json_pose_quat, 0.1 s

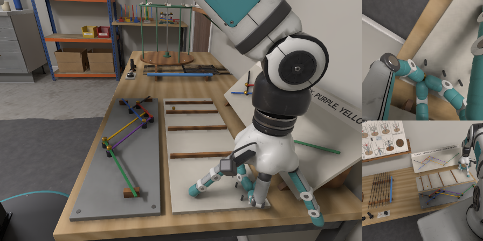R 652 -366 4, 0 0 -100, 54 84 0, 5, tips 0 -10 133, 107 -34 135, 7 8 133, -7 8 133, -103 -34 137. Camera 425 -589 320, 29 82 -49, 95 -31 4
{"arm": {"position": [0.652, -0.366, 0.004], "rotation": [0.001, -0.279, -0.960, 0.001], "gripper": 0.005, "thumb": [0.000, -0.010, 0.133], "index": [0.107, -0.034, 0.135], "middle": [0.007, 0.008, 0.133], "ring": [-0.007, 0.008, 0.133], "little": [-0.103, -0.034, 0.137]}}

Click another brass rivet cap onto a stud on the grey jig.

{"arm": {"position": [0.651, -0.365, 0.023], "gripper": 0.000, "thumb": [0.000, -0.008, 0.131], "index": [0.108, -0.035, 0.134], "middle": [0.005, 0.006, 0.131], "ring": [-0.005, 0.006, 0.131], "little": [-0.103, -0.034, 0.138]}}
